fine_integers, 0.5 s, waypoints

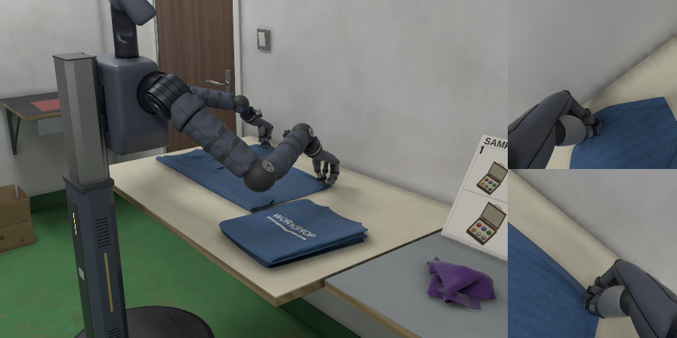R 612 -268 818, 4 0 -100, 100 0 4, 0, tips 15 37 126, 21 52 126, 4 52 127, -12 50 122, -28 50 109. L 722 217 816, 4 0 -100, -100 0 -4, 0, tips 13 -45 125, 24 -47 125, 4 -49 125, -13 -47 122, -28 -49 109. Base. Camera -635 -1620 1489, 55 77 -32, 81 -58 -2
61242,-26785,81777,22032,22030,415,8,1478,3681,12623,2128,5161,12598,360,5217,12719,-1245,4999,12170,-2787,4985,10921,72217,21742,81585,-22011,22074,-429,0,1338,-4464,12502,2362,-4705,12466,366,-4860,12519,-1281,-4739,12187,-2799,-4932,10931,0,0,0

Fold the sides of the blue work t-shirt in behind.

61180,-26852,81149,22099,22099,232,0,1885,7316,10895,1917,3269,11715,454,4262,12074,-1241,4781,12161,-2774,4942,10913,72221,21819,80931,-22089,22115,-357,32,1878,-7739,10899,1904,-3130,11632,515,-4010,12090,-1283,-4829,12191,-2784,-4951,10928,1,0,6
